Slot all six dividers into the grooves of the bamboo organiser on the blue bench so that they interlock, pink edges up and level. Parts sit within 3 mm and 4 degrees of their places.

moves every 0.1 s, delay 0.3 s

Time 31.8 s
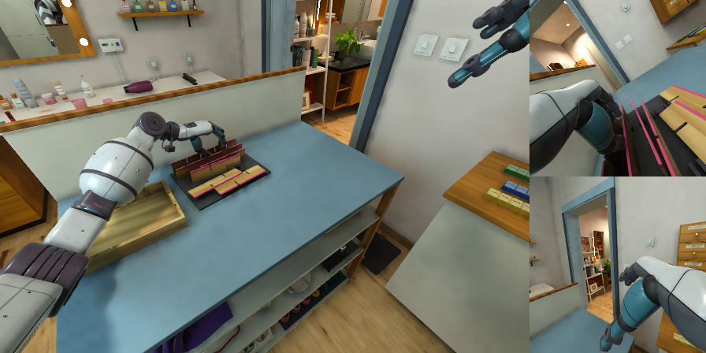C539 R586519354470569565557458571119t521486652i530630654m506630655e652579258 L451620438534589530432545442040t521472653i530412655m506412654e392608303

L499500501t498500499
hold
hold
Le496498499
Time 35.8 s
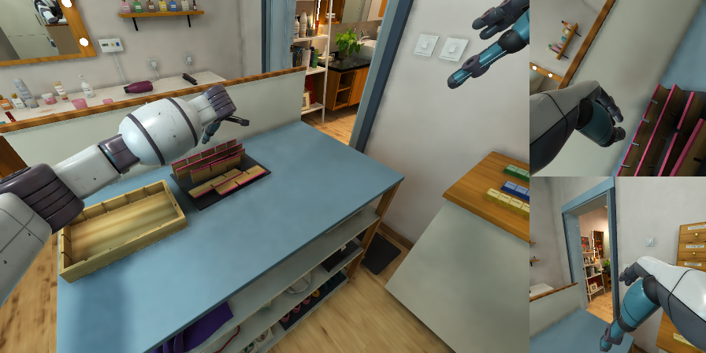C539 R586519354470569565557458571119t521486652i530630654m506630655e652579258 L443607440456589509522521405012t522458654i530426655m506425654e397574323

L499504501494486504500
L499504501494488503500
L500503502494489503500
L500504502495490502500
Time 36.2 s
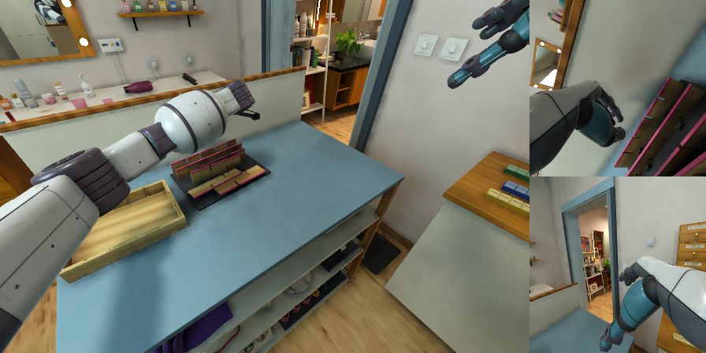C539 R586519354470569565557458571119t521486652i530630654m506630655e652579258 L442609440449584485548513413012t522458654i530426655m506425654e416571331

L499507501496493502500
L497509500498496501500
L498510499499498501500
L499508500
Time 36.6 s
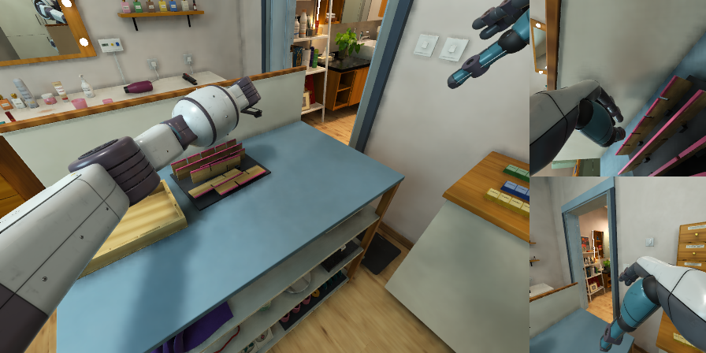C539 R586519354470569565557458571119t521486652i530630654m506630655e652579258 L442610440450581469562508422012t522458654i530426655m506425654e431567335

L500505500
hold
hold
hold
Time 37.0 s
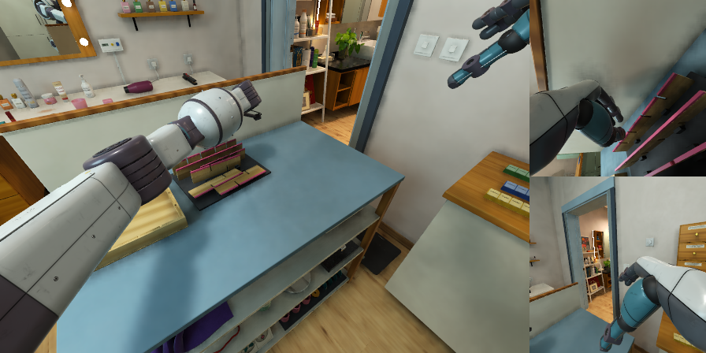C539 R586519354470569565557458571119t521486652i530630654m506630655e652579258 L441614440450579465565508424012t522458654i530426655m506425654e436567335

hold
hold
L503502501
L505504502499501500500
L506505503499502500500
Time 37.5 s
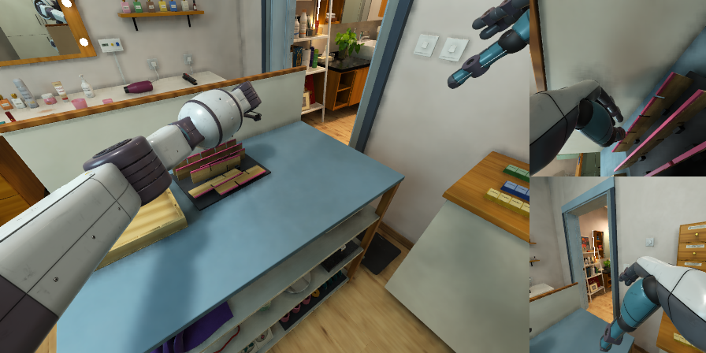C539 R586519354470569565557458571119t521486652i530630654m506630655e652579258 L441614440450579465565508424012t522458654i530426655m506425654e435568335

L506506503
L504509501500501500500e503500501
L502512500
L499514500
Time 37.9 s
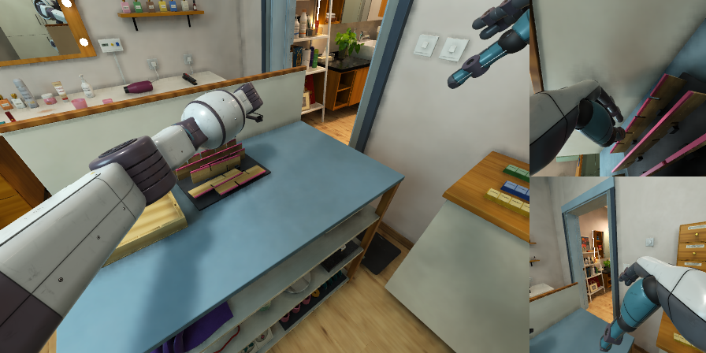C539 R586519354470569565557458571119t521486652i530630654m506630655e652579258 L442616441449579465564507423012t522458654i530426655m506425654e438568336

L500515501
L500513501
L500511500
L500509500
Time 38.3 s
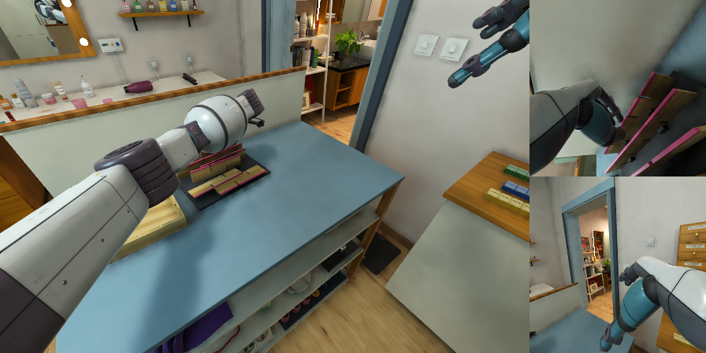C539 R586519354470569565557458571119t521486652i530630654m506630655e652579258 L443621441449579465563507423012t522458654i530426655m506425654e440569335

L499507500
hold
hold
L501500500
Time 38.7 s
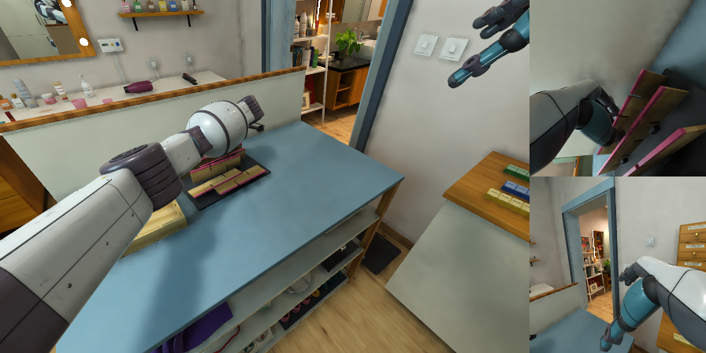C539 R586519354470569565557458571119t521486652i530630654m506630655e652579258 L443626441449579465563507423012t522458654i530426655m506425654e441571335

hold
Lt500497500i500501500m500501500
Lt500494500i500505500m500504500
hold
Lt500494500i500505500m500505500
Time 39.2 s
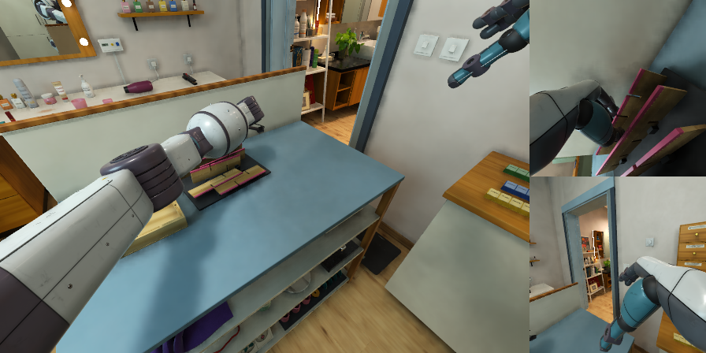C539 R586519354470569565557458571119t521486652i530630654m506630655e652579258 L443627441449579465563507423012t522458654i530426655m506425654e441571335

Lt499495500i500505500m500505500
Lt499500500i500501500m500505500
Lt500493497i500504498m500501499
Lt502485494i500508496m500502497
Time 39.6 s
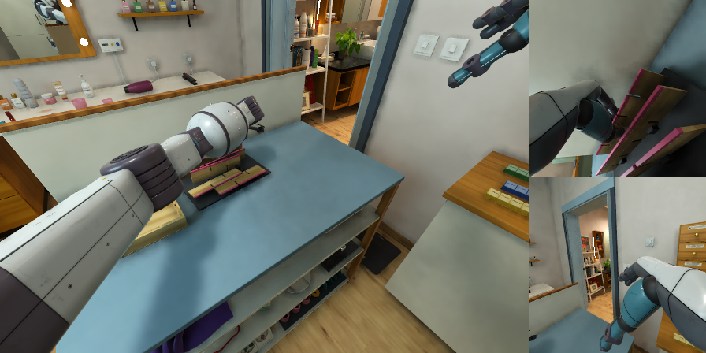C539 R586519354470569565557458571119t521486652i530630654m506630655e652579258 L443627441449579465563507423002t522453654i530431655m506430655e441571335

Lt502479492i500511495m500504497
hold
Li499511496
hold
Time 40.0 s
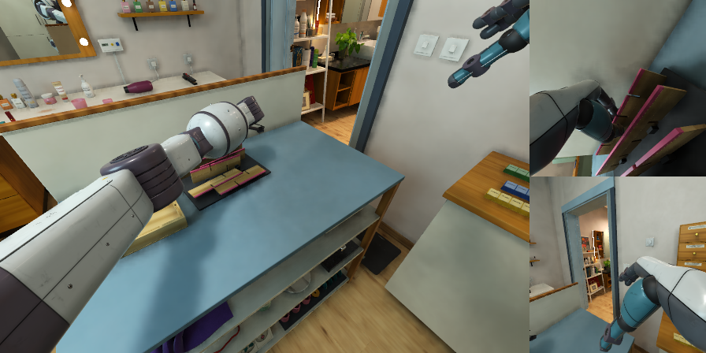C539 R586519354470569565557458571119t521486652i530630654m506630655e652579258 L443627441449579465563507423000t522451653i530432654m506430654e441571335

hold
L500495500
L500489500
L499481500
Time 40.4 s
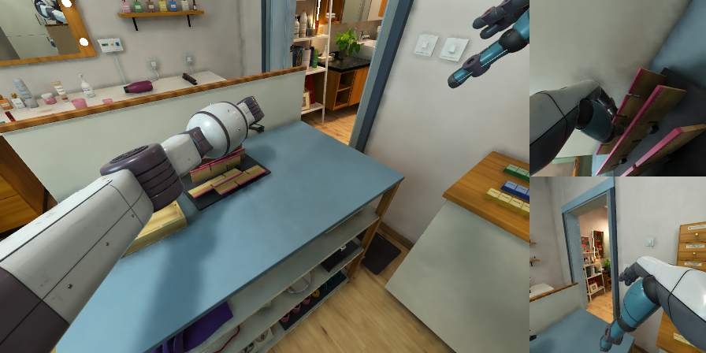C539 R586519354470569565557458571119t521486652i530630654m506630655e652579258 L443627441449579465563507423000t521451653i530432654m506430654e441571335

L499474499
L500465499
L498460495
L492466481e464493498
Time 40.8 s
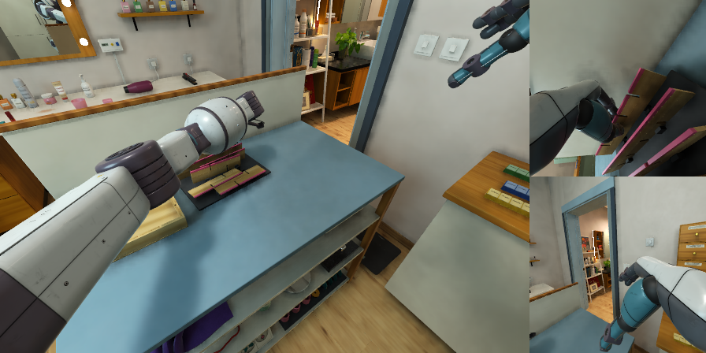C539 R586519354470569565557458571119t521486652i530630654m506630655e652579258 L443621441449579466563507423000t521451653i530432654m506430654e440570335

L484476466e446503492
L482486462499505500500e439509485
L484493465499514500500
L486497466498520500500
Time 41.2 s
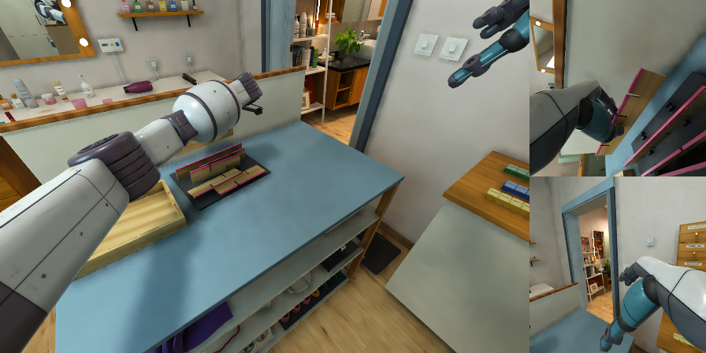C539 R586519354469569565557458571119t521486652i530630654m506630655e651579258 L441605436449579467563508422000t521451653i530432654m506431654e430565335

L487499465498525500500
L486500466498529500500
L486502466498530500500e435499462
L486502468498531500500e438494459
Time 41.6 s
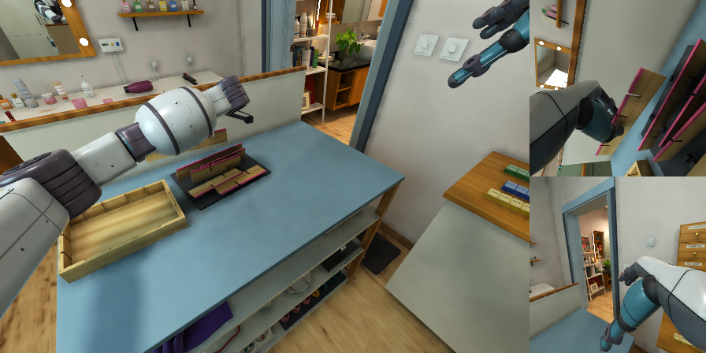C539 R586519354469569565557458571119t521486652i530630654m506630655e652579258 L435602421442579480542508410000t521451653i530432654m506431654e402570327

L487502470498531500500e440492455
L487502471498531499500e443490451
L487502472499532499500e446486447
L487502473499532499500
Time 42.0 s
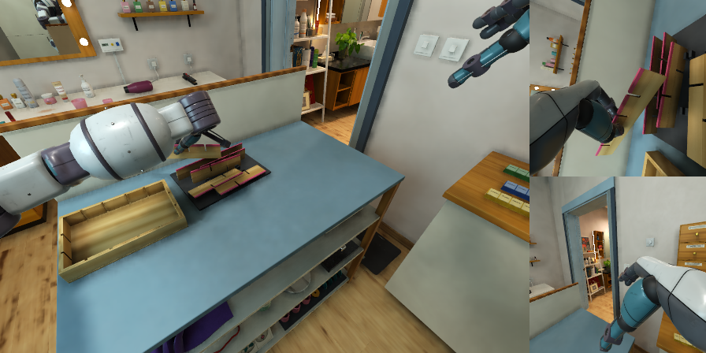C539 R586519354469569565557458571119t521486652i530630654m506630655e652579258 L429601408438578508496508400000t521451653i530432654m506431654e374570311

L487502473499532499500
L487502473499532499500t503483493i499512495m501506497
L487502474498532499500
L487502476498532499500
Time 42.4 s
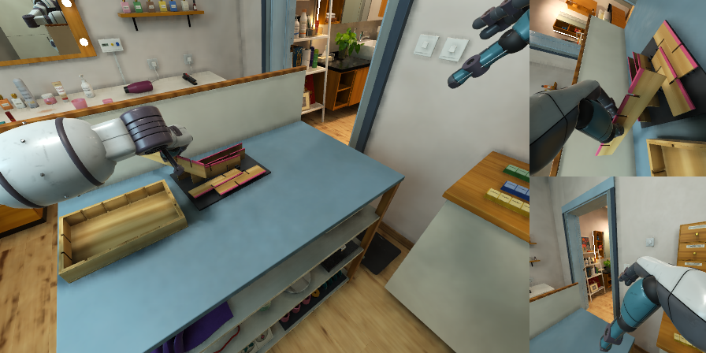C539 R586519354469569565557458571119t521486652i530630654m506630655e652579258 L424602397447577536451507413000t521451653i530432654m505431654e351565289

L488501479499529498500
L489501482499525498500
L490502484499523498500
L491502485499521499500
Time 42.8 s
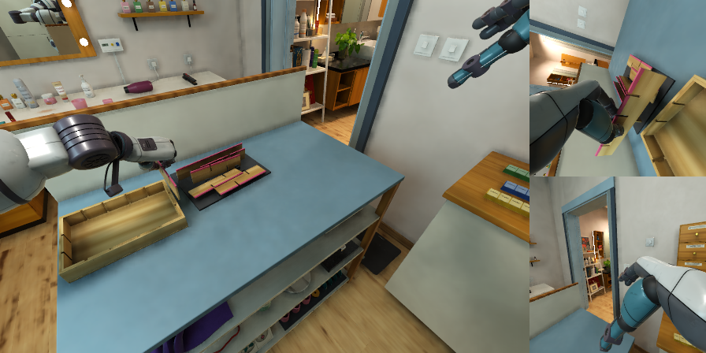C539 R586519354469569565557458571119t521486652i530630654m506630655e652579258 L420602387468577555417505445000t522451653i529433654m506431654e336555266

L491501486499520499500
L491500486499520499500
L491500486499521499500
L491500485499521499500
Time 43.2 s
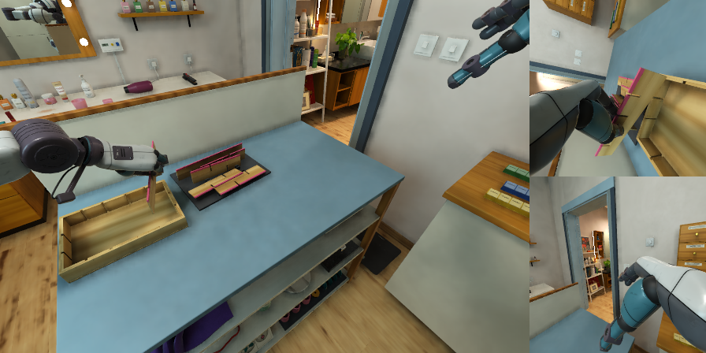C539 R586519354469569565557458571119t521486652i530630654m506630655e652579258 L416602380488577562403505475000t522451653i529433654m506431653e331547253

L491500485499522498500
L488500482499526499500
L486500479500530499500
L485500477500531499500
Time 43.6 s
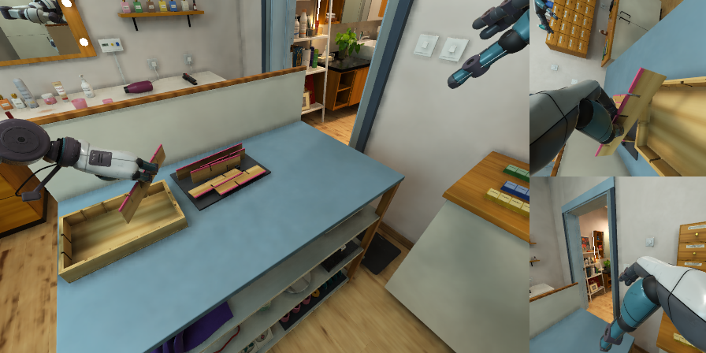C539 R586519354470569565557458571119t521486652i530630654m506630655e652579258 L413602373508577563400506505000t522451653i529433654m506431653e329545247

L484501476499532499500
L484503476499530499500
L485505478499526500500
L488508480499522500500e502503510
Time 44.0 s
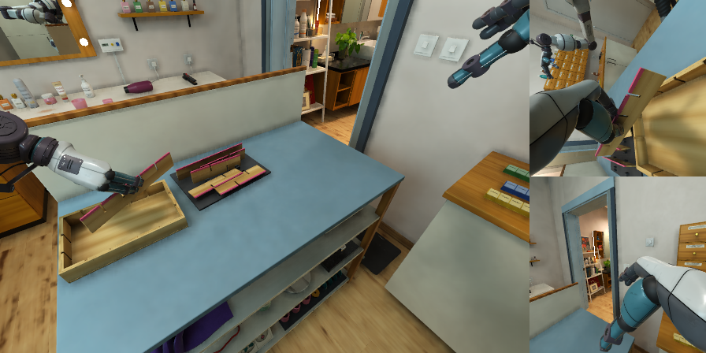C539 R586519354470569565557458571119t521486652i530630654m506630655e652579258 L408602363534577554412506547000t522451653i529433654m506431653e329544247

L490510483499519500500
L492511487499513500500
L494514490499506501500
L497513493499502501500
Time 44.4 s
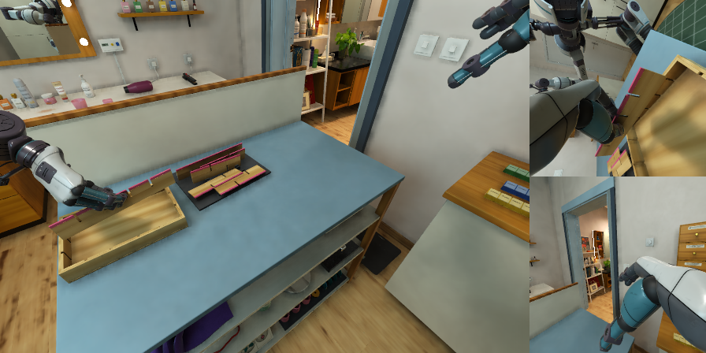C539 R586519354470569565557458571119t521486652i530630654m506630655e652579258 L403604353552576538435506576000t522451653i529433654m506431653e330546250

L498510496
L499508498
L500506499
L500503500
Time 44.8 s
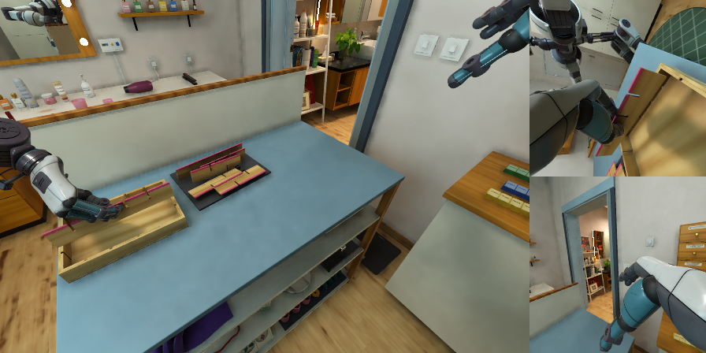C539 R586519354470569565557458571119t521486652i530630654m506630655e652579258 L401609348555577533443507582000t522451653i529433654m506431653e330547251

hold
hold
hold
hold
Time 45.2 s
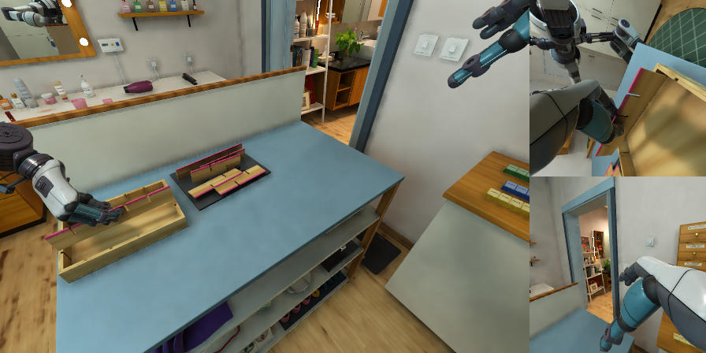C539 R586519354470569565557458571119t521486652i530630654m506630655e652579258 L401611348555577532443507582000t522451653i529433654m506431653e330547251

L500501501
L499503502500501500500
L499504502500502501500
L499505503
L499505502
L500505500
L500505500
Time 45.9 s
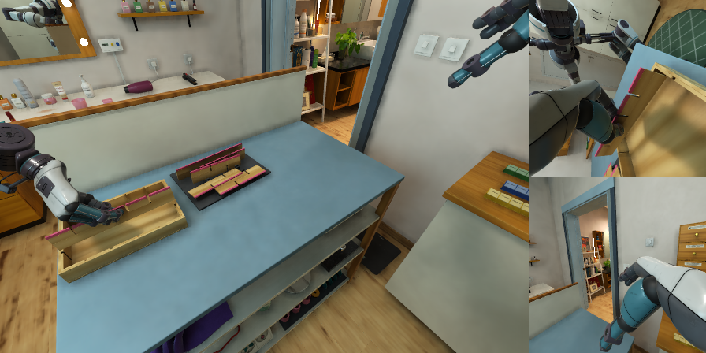C539 R586519354470569565557458571119t521486652i530630654m506630655e652579258 L401612349555577532444506582000t522451653i529433654m506431653e330548252

L500505500
L500503500
L499502500
L500502500
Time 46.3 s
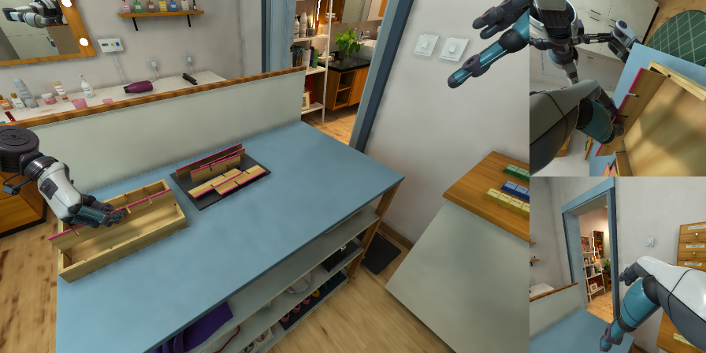C539 R586519354470569565557458571119t521486652i530630654m506630655e652579258 L401615349555578531444506583000t522451653i529433654m506431653e331549253

L501502499
L500501498
L498501499
L498501500
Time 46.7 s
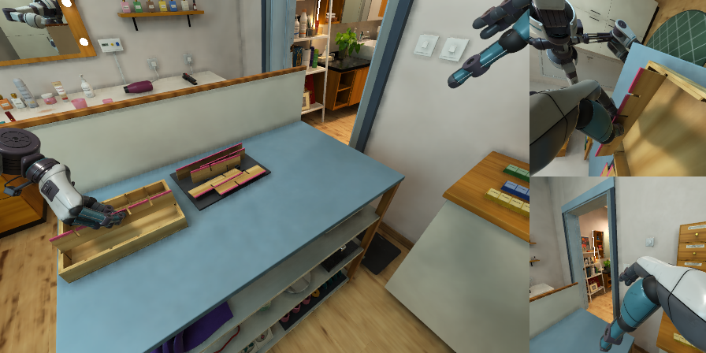C539 R586519354470569565557458571119t521486652i530630654m506630655e652579258 L401616349555578531444506583000t522451653i529433654m506431653e331549253

L499502499
L499502499
L499501501499499501500
L500501501499500501500
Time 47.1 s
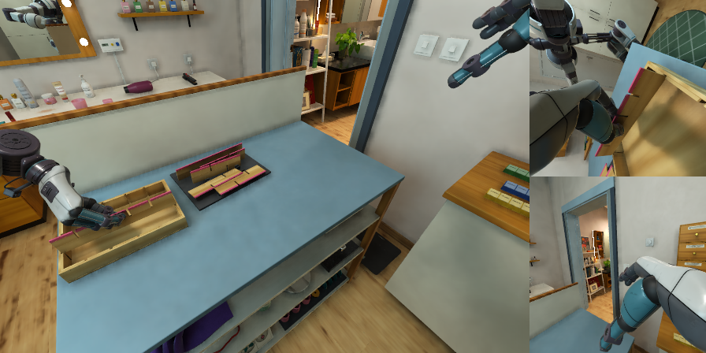C539 R586519354470569565557458571119t521486652i530630654m506630655e652579258 L400617349555578531444506583000t522451653i529433654m506431653e331549253

L501501499500501501500
L501502500
L501502501
L501502501499500501500
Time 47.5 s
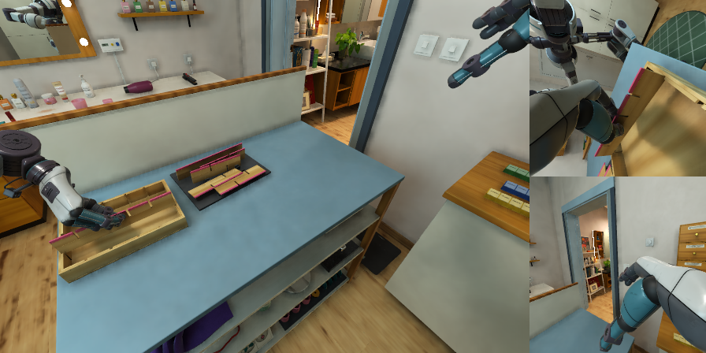C539 R586519354470569565557458571119t521486652i530630654m506630655e652579258 L400617349554578531444506582000t521451653i529433654m506431653e331549253

L500503501
hold
hold
hold
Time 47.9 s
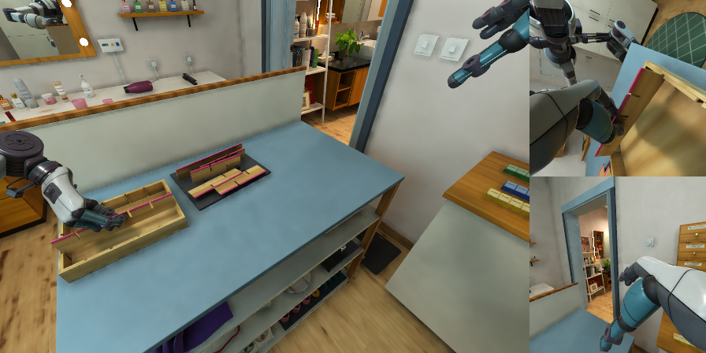C539 R586519354470569565557458571119t521486652i530630654m506630655e652579258 L400618349553579530444506583000t521451653i529433654m506431653e331550254

L500504500
L500508500501500501500
L500510500
L500509500
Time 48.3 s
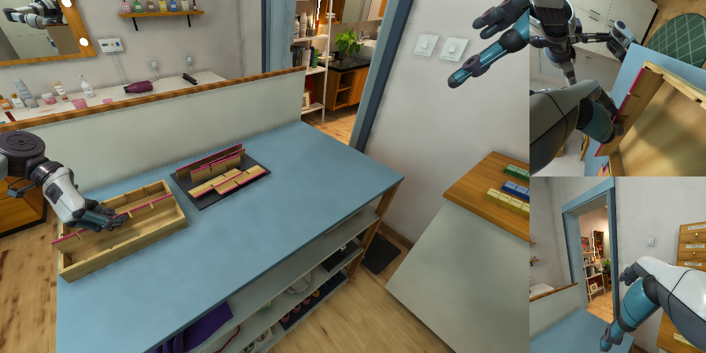C539 R586519354470569565557458571119t521486652i530630654m506630655e652579258 L400619349553579530444506583000t522451653i529432654m506431653e331550254

L500509500
L500509500
L500508500
L500506500
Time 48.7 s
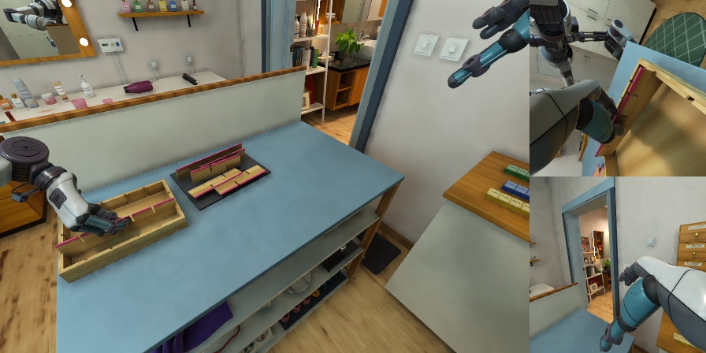C539 R586519354470569565557458571119t521486652i530630654m506630655e652579258 L400623349552579531444505583000t522451653i529432654m506431653e331551254

L500504500
L500503500
L500502500
hold
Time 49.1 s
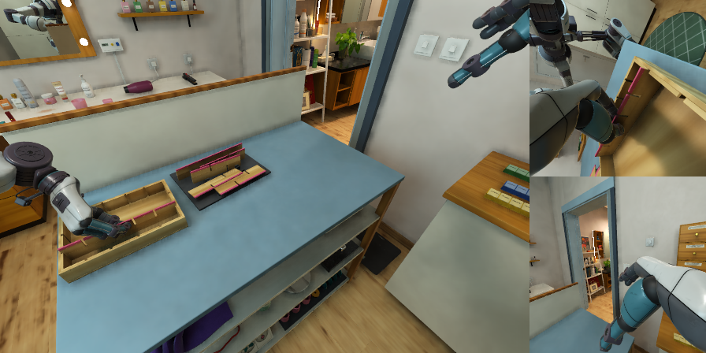C539 R586519354470569565557458571119t521486652i530630654m506630655e652579258 L400626349552580531444505583000t521451653i529432654m506431653e332552255

hold
Lt503487496i500509497m500504499
L500501500t501496499i500503499m500501500
L500500500t500501500i500499500m500499500
hold
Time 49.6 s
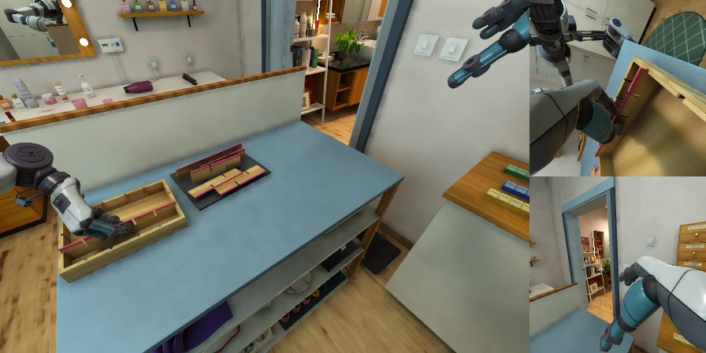C539 R586519354470569565557458571119t521486652i530630654m506630655e652579258 L400627349552579531444505583000t521451652i529433654m506431653e332552255

L500500501i500499500
L500498501t500500499i500499500m500499500
L500493500t500503500i500497500m500497500
L501488500t500504500i500497500m500496500
L503480503m500498500
L507473508499498500500i500498500
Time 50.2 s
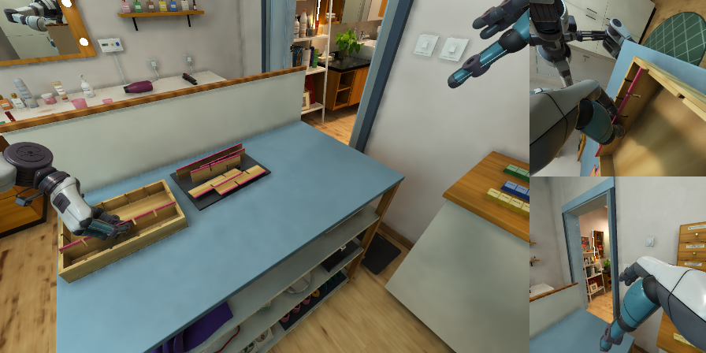C539 R586519354470569565557458571119t521486652i530630654m506630655e652579258 L400626349552580531444505583003t521453653i529430654m506430654e332552255

L516471517498488500500t500502500i501499500m500500501
L525473526497477500500i501499500
L528479529496472500500m500499500e499494499
L529485529496470499500e500495501
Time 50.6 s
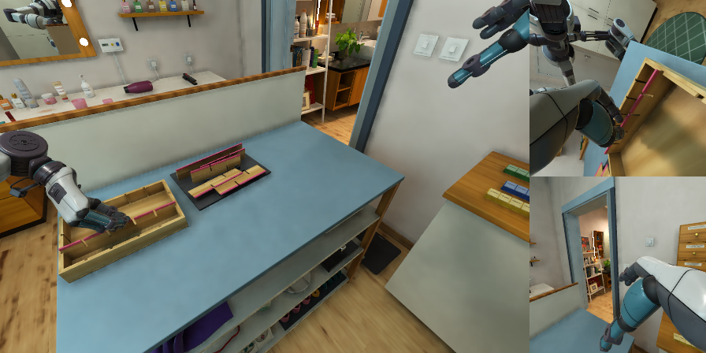C539 R586519354470569565557458571119t521486652i530630654m506630655e652579258 L402618351552580531443505582009t521457653i529427654m506427654e332550255

L528489529497469498500i500499500e500498500
L527494529497469498500e500498501
L526497528497469498500
L525498527497469498500
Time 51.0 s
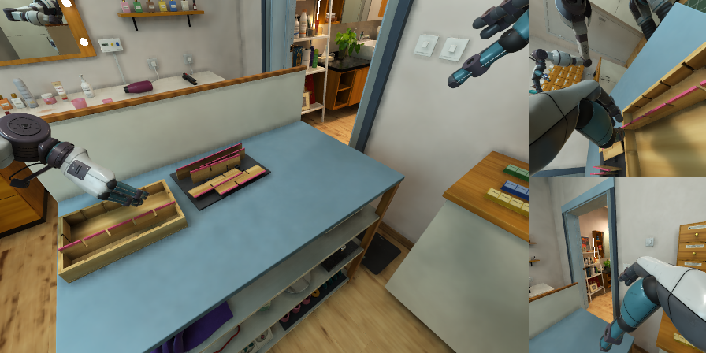C539 R586519354470569565557458571119t521486652i530630654m506630655e652579258 L413608363537582543416509554012t521458653i530426654m506426654e332549256

L521499523498472499500
L519499520499475499500
L517499518499477498500
L516500517500479498500
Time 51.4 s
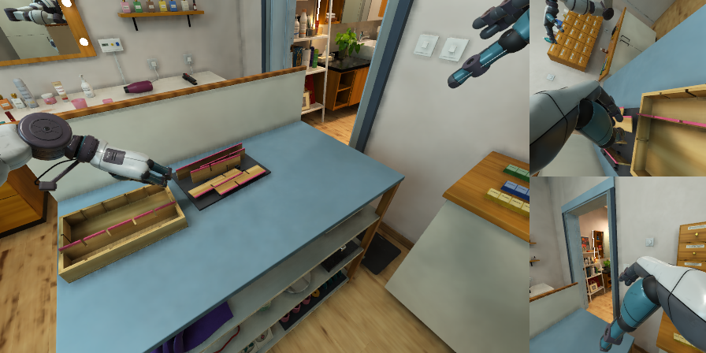C539 R586519354470569565557458571119t521486652i530630654m506630655e652579258 L423606376516585550401513510012t521458653i530425654m506426654e333549259

L515501517500480499500
L515500517499479499500
L516500519499477499500
L517499521499476499500
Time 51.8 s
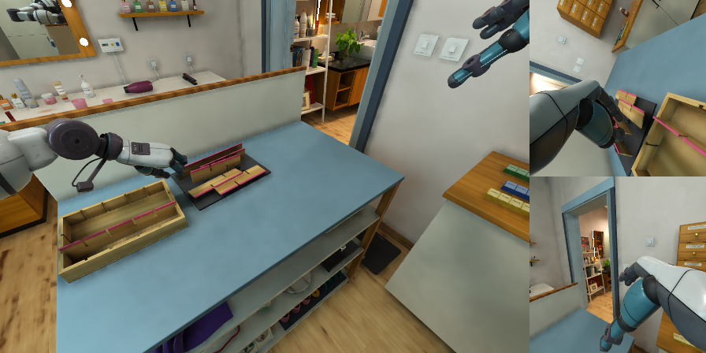C539 R586519354470569565557458571119t521486652i530630654m506630655e652579258 L430606385501586551404516475012t521458653i530425654m506426654e335550265

L518499523499474498500
L520499525499471498500
L522499527499469498500
L524499528498469498500
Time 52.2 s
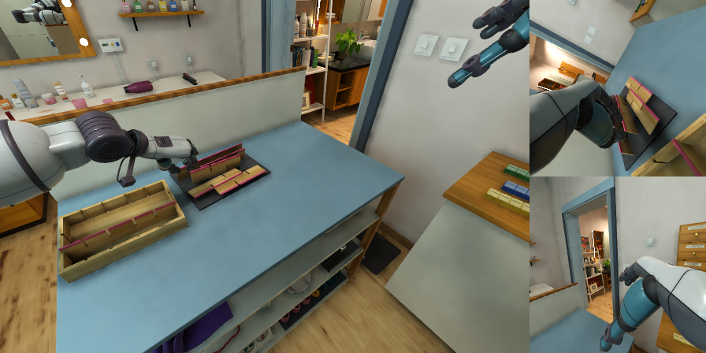C539 R586519354470569565557458571119t521486652i530630654m506630655e652579258 L437606392487588546418516446012t521458653i530425654m506426654e341554275

L524499529498469498500
L523499529498469497500
L523499529498469497500e552508546
L524499529498469497500
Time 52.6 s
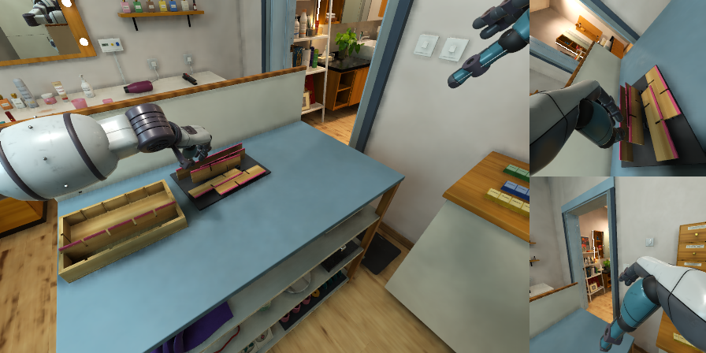C539 R586519354470569565557458571119t521486652i530630654m506630655e652579258 L446606403474591532450516415012t521458653i530425654m506426654e354562294

L525499530499469497500
L525500531499469496500
L526501533499470496500
L527504535500470496500e571499531
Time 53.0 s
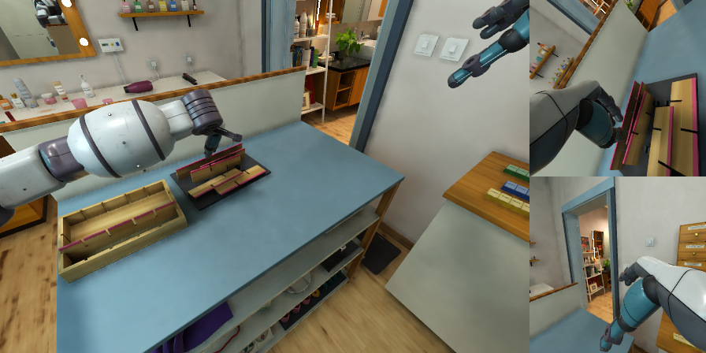C539 R586519354470569565557458571119t521486652i530630654m506630655e652579258 L455606415469594514494513401012t521458653i530425654m506426654e377567314

L526507533500472496500e568497525
L523511528501477497500e561498519
L517514521501484498500
L511512515502491500500
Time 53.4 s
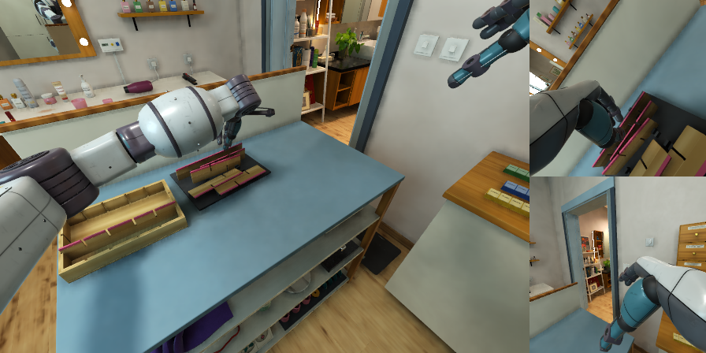C539 R586519354470570565557458571119t521486652i530630654m506630655e652579258 L466607429475597498540509409012t521458653i530425654m506426654e405569328

L506510509502496501500
L503509504
L501506501
L499503500500500500500
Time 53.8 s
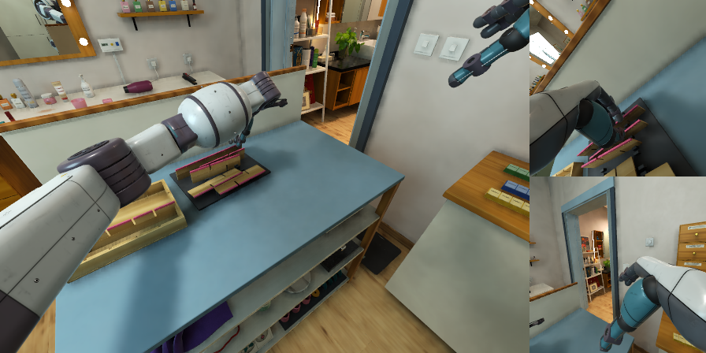C539 R586518354470569565557458571119t521486652i530630654m506630655e651579258 L474612438480598492562506422012t521458653i530425654m506426654e426568334

hold
hold
L500500500
L500502501
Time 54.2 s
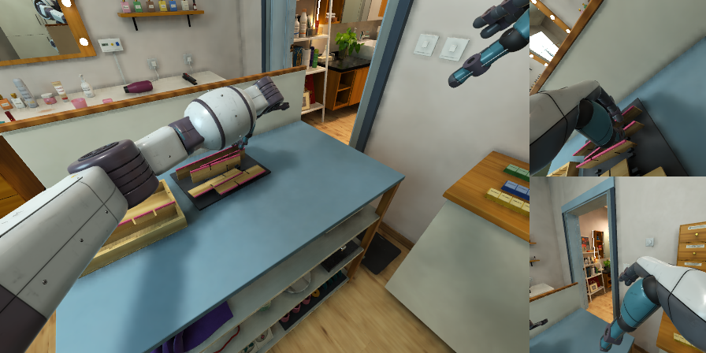C539 R586518354470569565557458571119t521486652i530630654m506630655e652579258 L475614439480598492563507423012t521458653i530425654m506426654e429569334

L500506502500499500500
L499511502
L500513502
L500514501
L500513499
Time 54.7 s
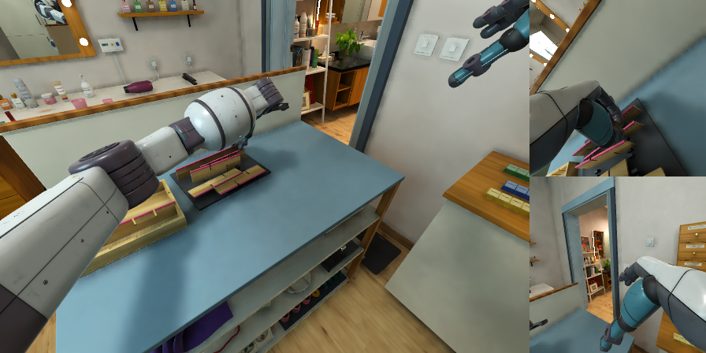C539 R586518354470569565557458571119t521486652i530630654m506630655e652579258 L475616440480598492564507423012t521458653i530425654m506426654e429569334

L500512499
L500509500
L501505501
L501502500
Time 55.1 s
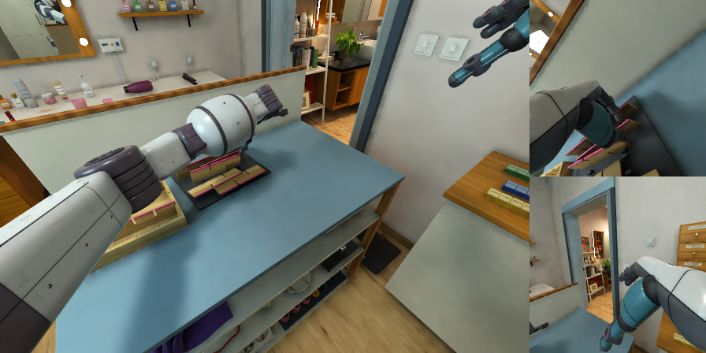C539 R586518354470569565557458571119t521486652i530630654m506630655e652579258 L475621440480598492564507423012t521458653i530425654m506426654e430572334

hold
hold
hold
hold
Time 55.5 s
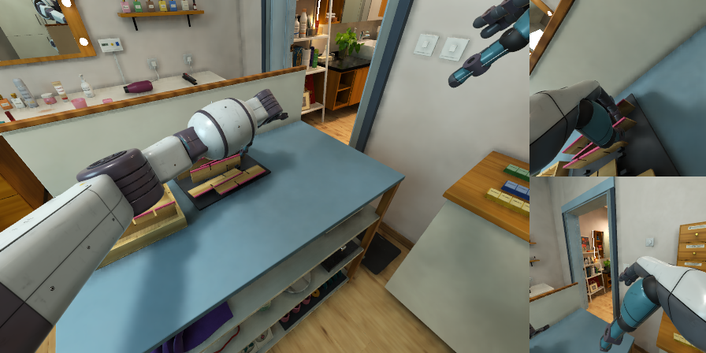C539 R586518354470569565557458571119t521486652i530630654m506630655e652579258 L475624440480598492564507423012t521458653i530425654m506426654e431573333

hold
hold
hold
hold
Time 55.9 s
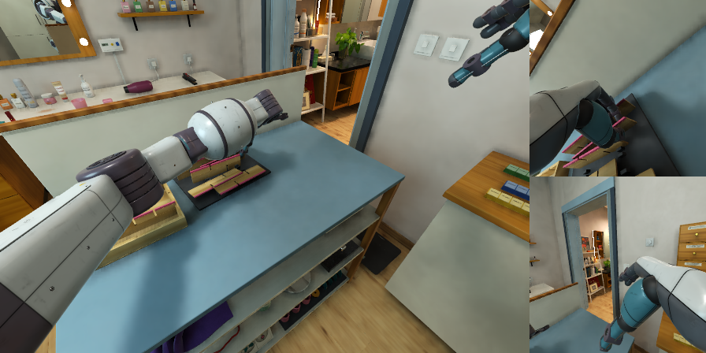C539 R586518354470569565557458571119t521486652i530630654m506630655e652579258 L475624440480598492564507423012t521458653i530425654m506426654e431573333

hold
Lt501497500i500504500m500504500
hold
Li500504500m500504500
Lt500497500i500504500m500504500
Li500505500m500501500
